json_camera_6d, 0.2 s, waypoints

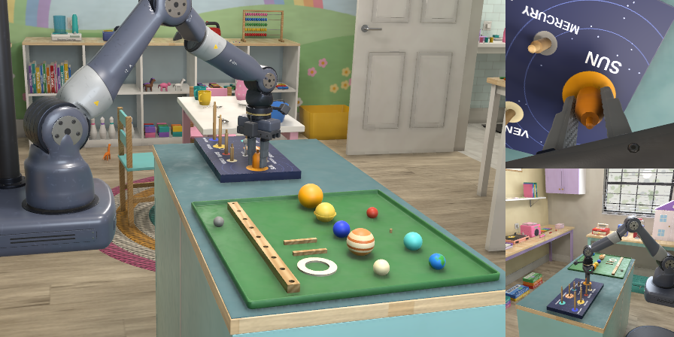R 13 -19 1738, -3 96 29, 79 20 -58, 27. Base. Camera 523, 3 -96 -29
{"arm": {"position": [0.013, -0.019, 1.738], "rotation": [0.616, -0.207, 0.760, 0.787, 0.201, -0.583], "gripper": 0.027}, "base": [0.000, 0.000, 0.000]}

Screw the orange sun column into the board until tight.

{"arm": {"position": [0.012, -0.018, 1.738], "rotation": [0.620, -0.205, 0.757, 0.784, 0.202, -0.587], "gripper": 0.021}, "base": [0.000, 0.000, 0.000]}
